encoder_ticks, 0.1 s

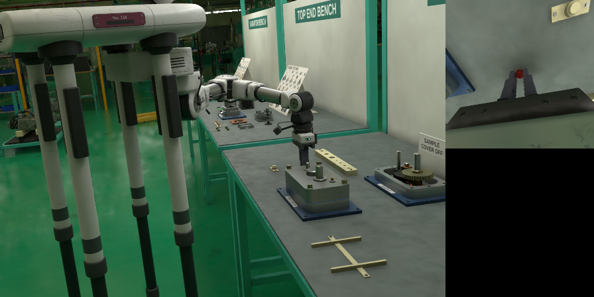R joints -38 91 97 124 93 83 120, 602 -163 851, 0 0 -100, 45 89 0, 15. Torso joints 631. Base. Camera -461 -1304 1309, 53 82 -23, 83 -56 -9
1617,3088,3149,3463,3101,2997,3413,15,631,0,0,2048

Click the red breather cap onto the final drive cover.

1628,3118,3097,3469,3047,3023,3399,0,631,0,0,2048
